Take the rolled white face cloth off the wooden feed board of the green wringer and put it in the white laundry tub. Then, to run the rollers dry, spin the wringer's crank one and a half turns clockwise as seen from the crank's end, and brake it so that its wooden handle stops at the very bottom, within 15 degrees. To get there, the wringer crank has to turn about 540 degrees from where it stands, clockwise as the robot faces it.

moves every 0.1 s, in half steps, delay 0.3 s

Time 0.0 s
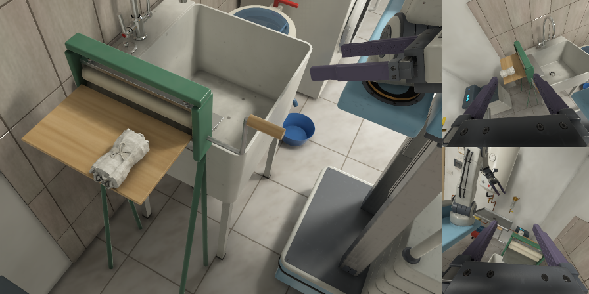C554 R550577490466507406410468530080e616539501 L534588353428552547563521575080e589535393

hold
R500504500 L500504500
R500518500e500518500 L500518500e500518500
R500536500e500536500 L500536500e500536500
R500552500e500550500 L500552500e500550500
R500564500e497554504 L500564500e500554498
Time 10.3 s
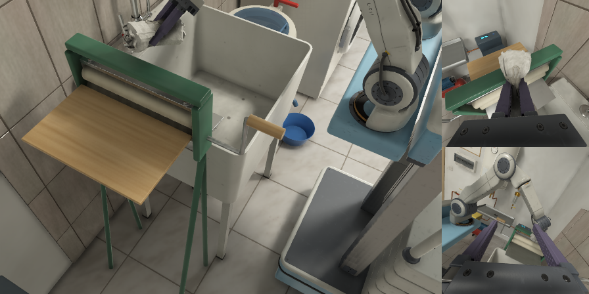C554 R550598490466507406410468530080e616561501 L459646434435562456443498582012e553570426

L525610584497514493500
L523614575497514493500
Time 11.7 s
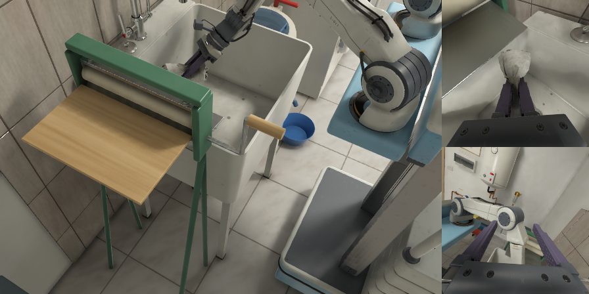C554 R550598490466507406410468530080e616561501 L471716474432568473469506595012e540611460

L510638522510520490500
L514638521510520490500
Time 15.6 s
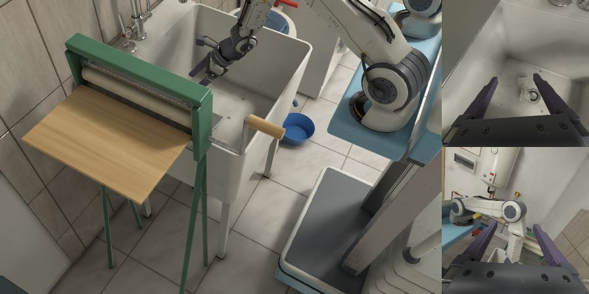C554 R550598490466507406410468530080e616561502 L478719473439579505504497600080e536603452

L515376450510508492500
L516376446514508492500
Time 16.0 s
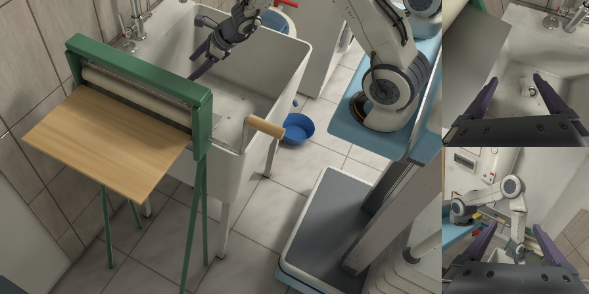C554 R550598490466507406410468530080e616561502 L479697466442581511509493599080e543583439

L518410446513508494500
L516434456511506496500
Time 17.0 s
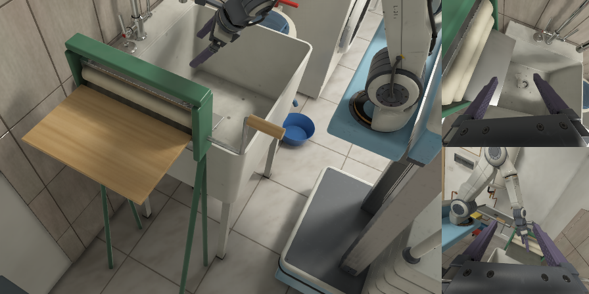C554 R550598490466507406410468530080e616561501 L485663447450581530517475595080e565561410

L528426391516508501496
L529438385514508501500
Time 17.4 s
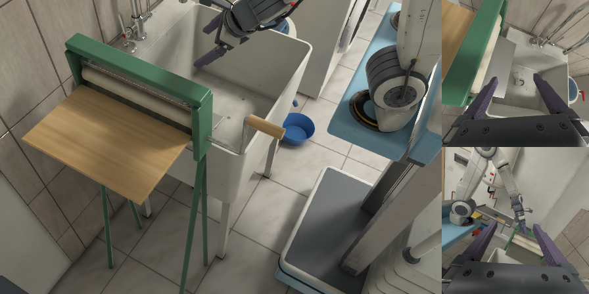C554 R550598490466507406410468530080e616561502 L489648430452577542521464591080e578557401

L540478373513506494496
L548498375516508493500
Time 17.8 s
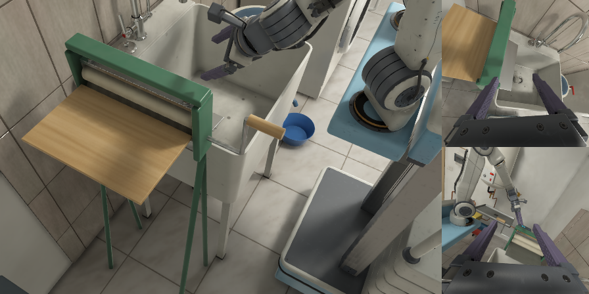C554 R550598490466507406410468530080e616561502 L494640410454573550525457587072e584556398

L573546400525514486494
L582560420529516485500
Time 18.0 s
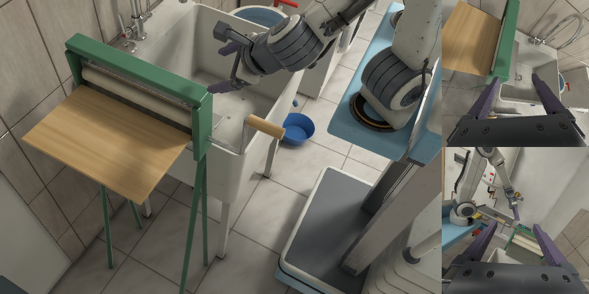C554 R550598490466507406410468530080e616561502 L498639399456572554526452584072e583556396

L586570443532518483493
L581572470532518483500
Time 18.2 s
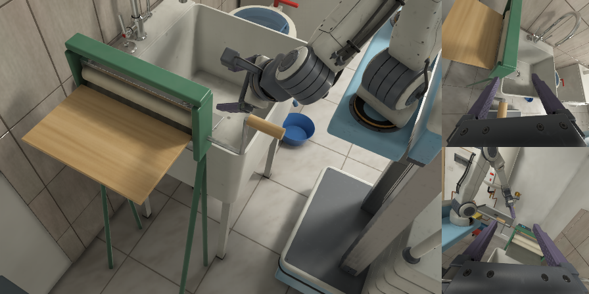C554 R550598490466507406410468530080e616561502 L504642390461569560527446580066e578557391

L571568493529518485495
L555558512525516488500
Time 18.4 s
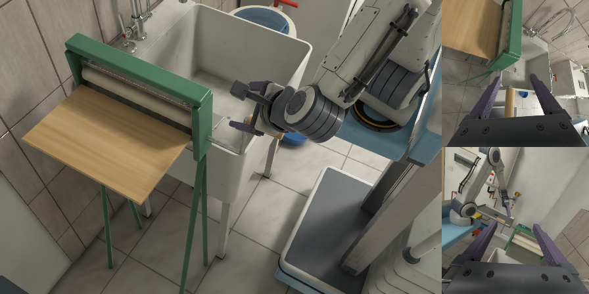C554 R550598490466507406410468530080e616561502 L510647383466565568529438573059e573559384

L542550524520514490500
L527538529514510492500
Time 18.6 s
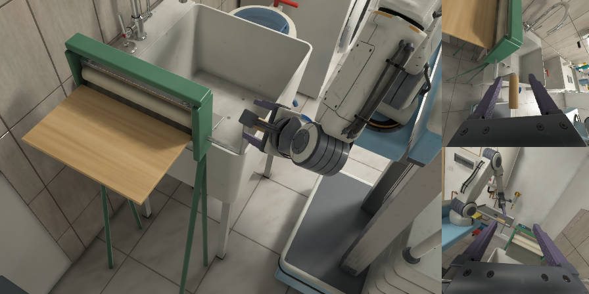C554 R550598490466507406410468530080e616561502 L517653381473560575529430566054e569563375

L515528527509506496484
L507516520
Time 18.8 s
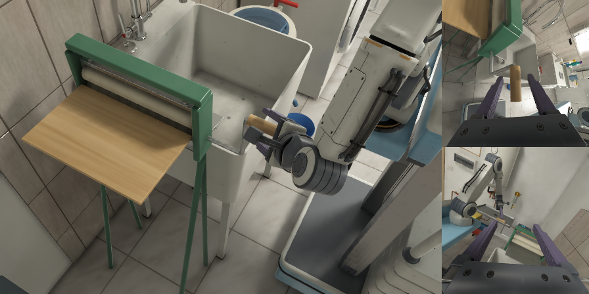C554 R550598490466507406410468530080e616561502 L522658382479555581530425559054e566566369

L502508513502502498500
hold
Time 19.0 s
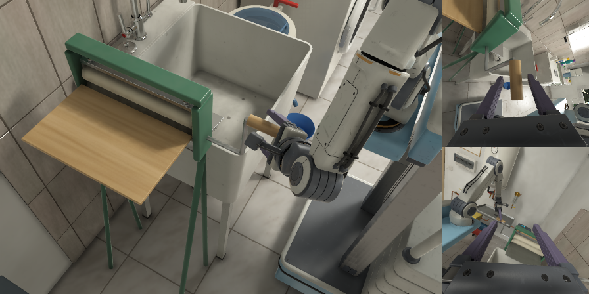C554 R550598490466507406410468530080e616561502 L524661384482552584530422555040e563568366

L500502502
hold
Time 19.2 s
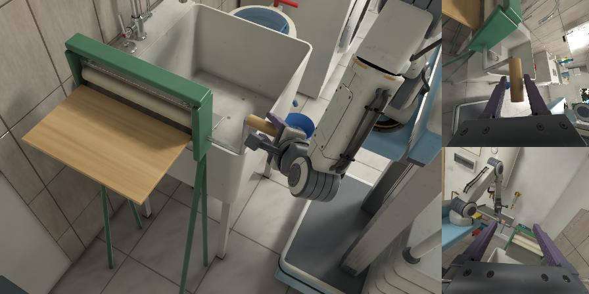C554 R550598490466507406410468530080e616561501 L525662386483551584530421554038e562569365

L500500500500500500486
L500500500
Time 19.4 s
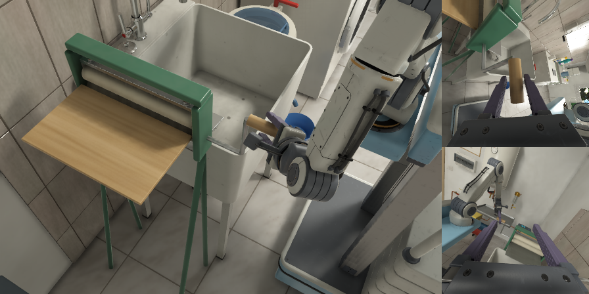C554 R550598490466507406410468530080e616561501 L525662386483551585530421553038e562569365

L500502500
L500504500498500500496
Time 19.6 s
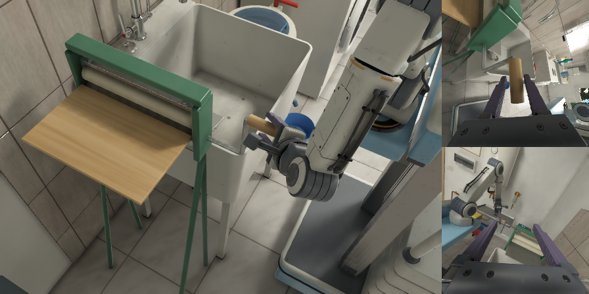C554 R550598490466507406410468530080e616561501 L525662386484551585530421553038e561570365

hold
hold
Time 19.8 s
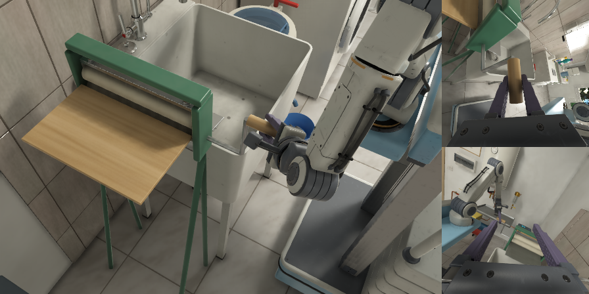C554 R550598490466507406410468530080e616561502 L525662386484551585530421553026e562569365

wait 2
L509504518505500497507
L520504536509500494500
L533510561516500491500
L541518577521500488500
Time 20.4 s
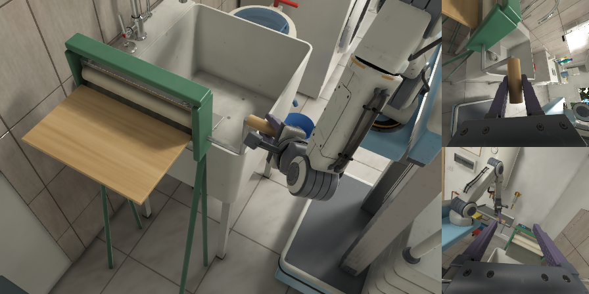C554 R550598490466507406410468530080e616561502 L525662386484551585530421553026e562569365

L548536590525500486500
L552554595525500486500
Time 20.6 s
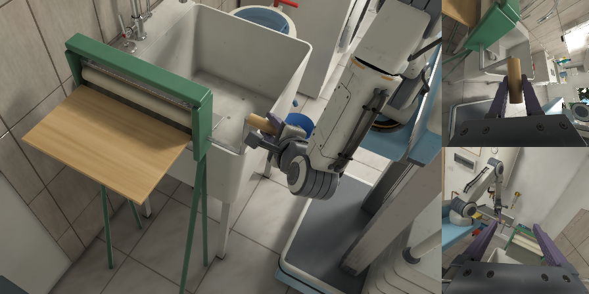C554 R550598490466507406410468530080e616561501 L526662388484549586529419552026e561569365

L548580590521500488500
L542600579516500491500
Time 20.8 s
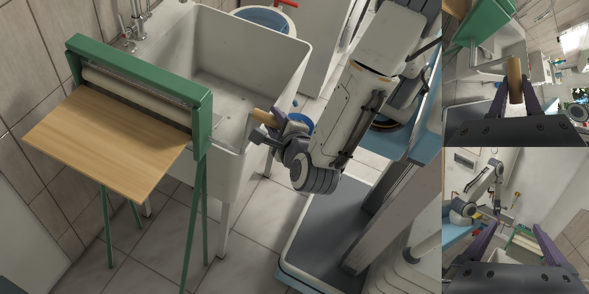C554 R550598490466507406410468530080e616561501 L529663394486545588526416547026e561570365

L530622558
L518636534
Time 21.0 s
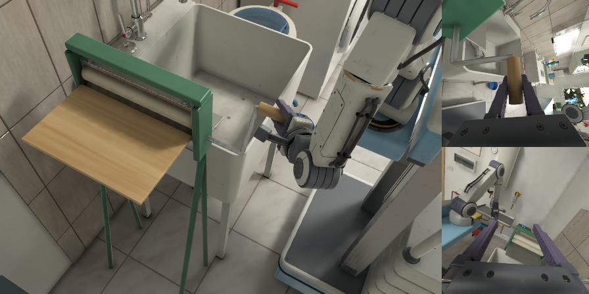C554 R550598490466507406410468530080e616561501 L534666403487539591523412541026e558572363

L503648507493500503500
L489652482489500506500
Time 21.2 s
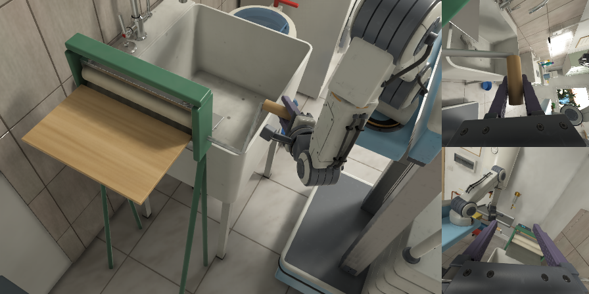C554 R551598490466507406410468530080e616561502 L538673411488534593520409536026e552578358

L481648460480500510500
R500498500 L472640444473500513500
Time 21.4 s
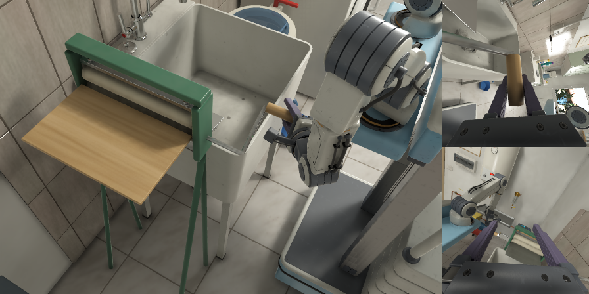C554 R551598491466507406410468530080e616561502 L541683417488533594520408535026e545588353

L461628424466500516500
L454614410464500518500
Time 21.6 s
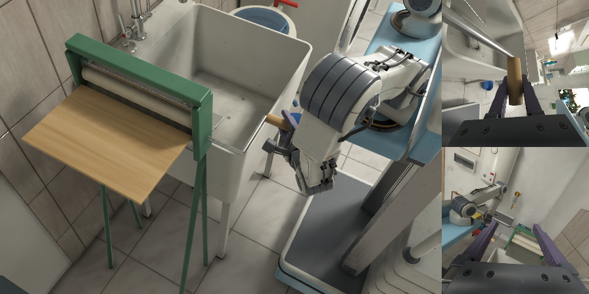C554 R550598490466507406410468530080e616561501 L541695417488535593521409537026e539601347

L448596395460500521500
R500500498 L442578386460500521500
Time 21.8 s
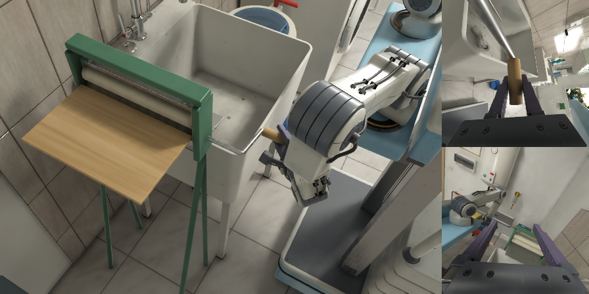C554 R550598490466507406410468530080e616561501 L539707414486541590524413543026e537610344

L435554376460500521500
L433532370460500521500
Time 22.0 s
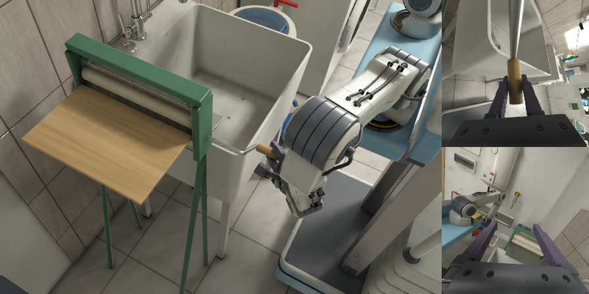C554 R550598490466507406410468530080e616561501 L536717407484549586529419551026e536614342

R500500500 L431504367461500521500
L431480369464500520500
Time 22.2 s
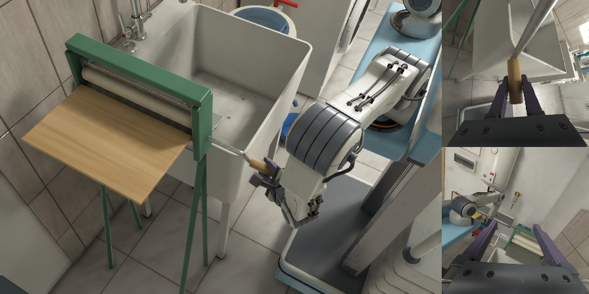C554 R550598490466507406410468530080e616561501 L531725398481557580534428560026e537615341

L435454378468500517500
L441432387473500513500
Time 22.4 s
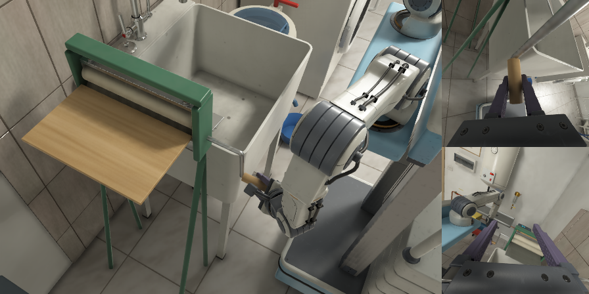C554 R550598490466507406410468530080e616561501 L525728388477565573538437568026e539613340

L449410403480500510500
L456394419486498508500
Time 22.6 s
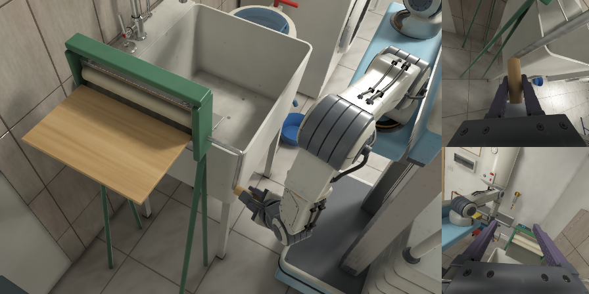C554 R550598490466507406410468530080e616561501 L519727377473571565542448574026e541609340

L467378439
L479368461502500498500
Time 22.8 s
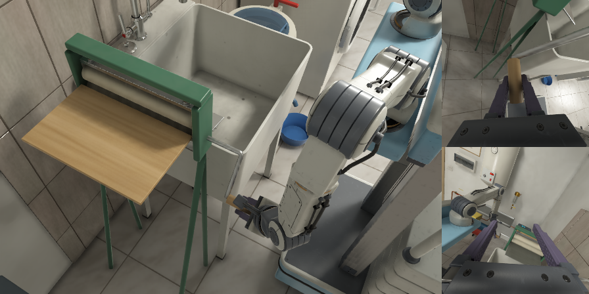C554 R550598490466507406410468530080e616561501 L514722368470575559544456578026e543603342

L492362486509500496500
L504360509518500491500
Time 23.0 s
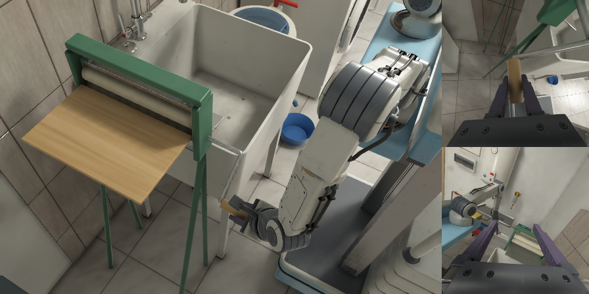C554 R550598490466507406410468530080e616561501 L510714360468577555545461581026e546596344

L518362534525500488500
L530368558531500485500
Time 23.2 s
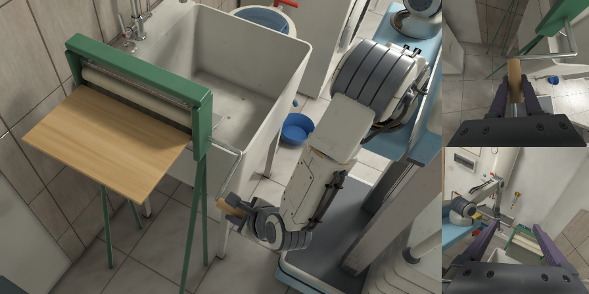C554 R550598490466507406410468530080e616561501 L508703356467577555545462581026e549589348

L544380581536500482500
L556396604540500479500
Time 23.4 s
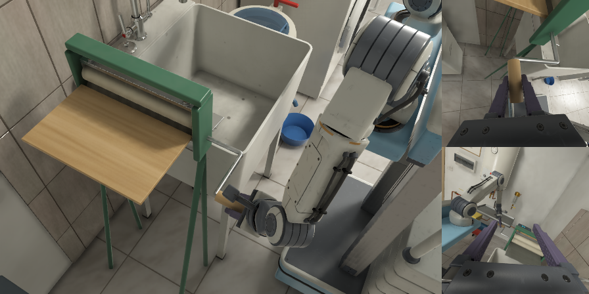C554 R550598490466507406410468530080e616561501 L508692356469576557544458579026e553583352

L562416617545500476500
L566436626545500476500
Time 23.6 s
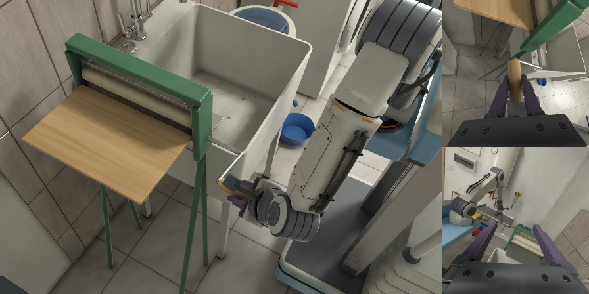C554 R550598490466507406410468530080e616561501 L509680358471573562542451577026e556577356

L569460631545500476500
L571480633545500478500
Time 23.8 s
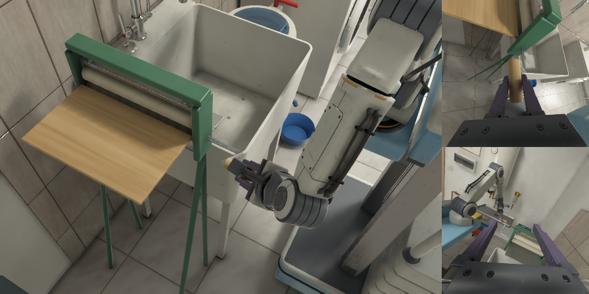C554 R550598490466507406410468530080e616561501 L513671366475568569539442571026e559573360

L570504629540500479500
R500500500 L567530624536500480500
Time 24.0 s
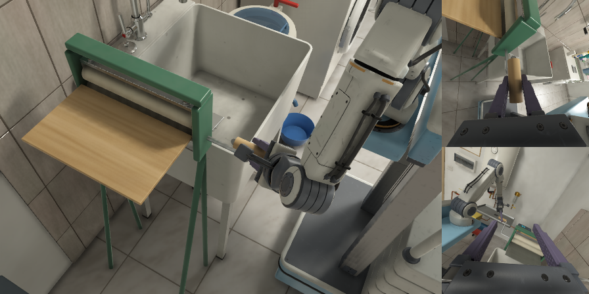C554 R550598490466507406410468530080e616561501 L519665375479561577535431564026e561570364

L562554615532500481500
L554578602523500486500
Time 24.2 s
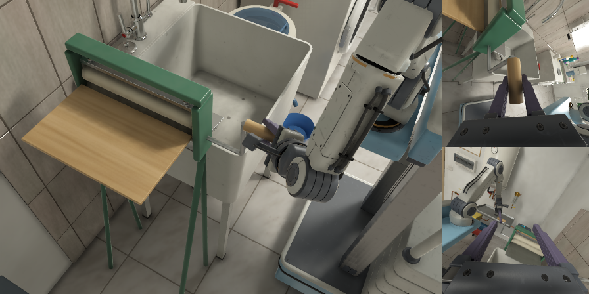C554 R550598490466507406410468530080e616561501 L525663386483552584530422554026e562569365

L544602581516500491500
L531622561
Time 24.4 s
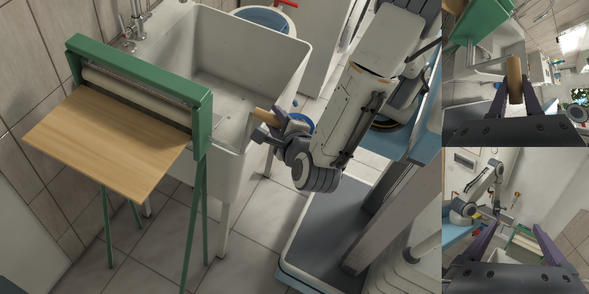C554 R550598490466507406410468530080e616561501 L530664397486543589525414545026e560570364

L518638534500502498500
L503650507494502501507
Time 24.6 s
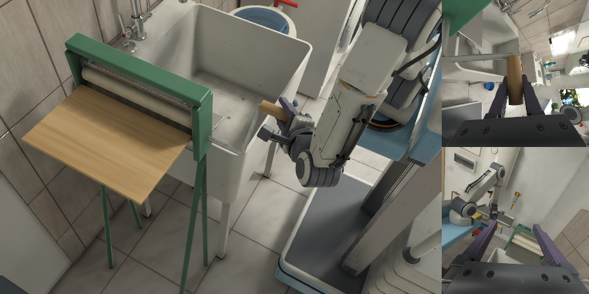C554 R550598490466507406410468530080e616561502 L536669407487536593521410538026e555575361

L488654477489500506500
L481650460484502509507
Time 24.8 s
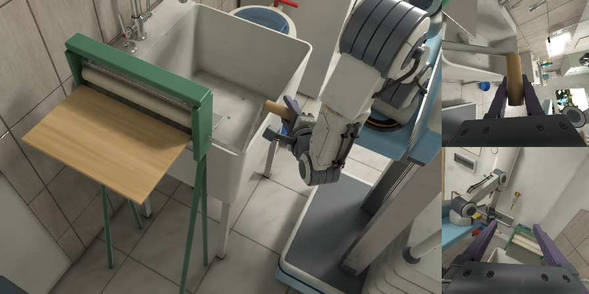C554 R551598491466507406410468530080e616561502 L540677415488533594520408535027e549582356

L472640442475500514500
L464630428468500517500
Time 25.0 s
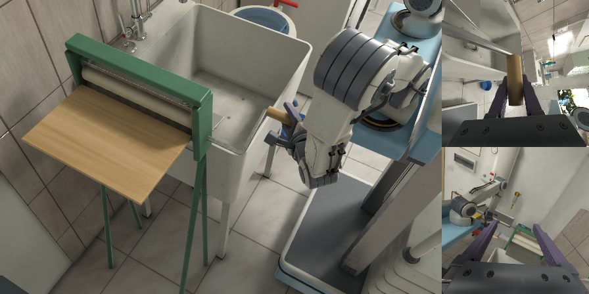C554 R550598491466507406410468530080e616561502 L542689418488535593520409537026e542594350

L457612415464500518507
L452596406462500519500
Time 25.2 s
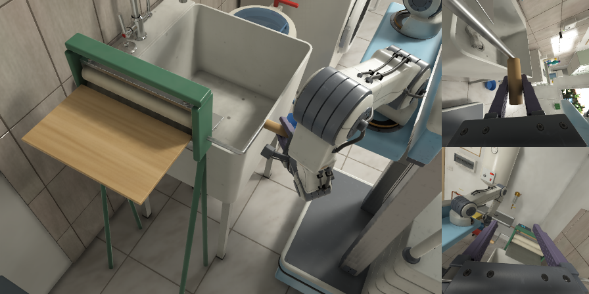C554 R550598490466507406410468530080e616561501 L540701416487537592522411539026e538606345

L451572403464500518500
L452552408468500517500
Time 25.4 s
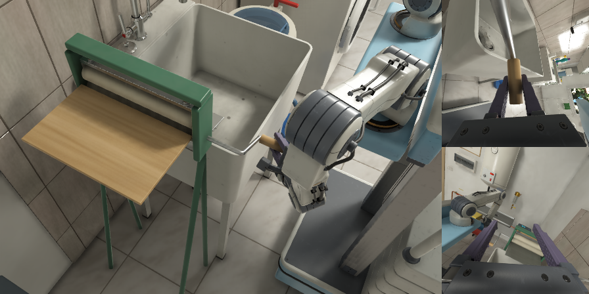C554 R550598490466507406410468530080e616561501 L538712410485544589526415546026e537612343

L458534419473500513500
L464520430477500512500
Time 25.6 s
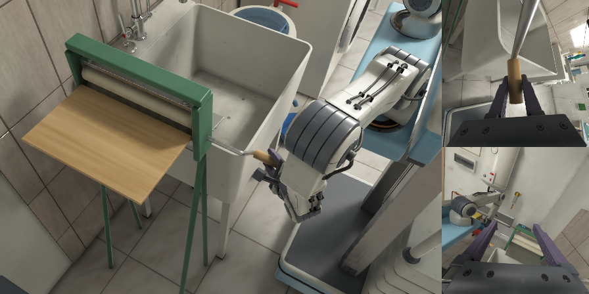C554 R550598490466507406410468530080e616561501 L534721403483552583531422555026e537615341

L471512446484500509500
L479506460489500506500
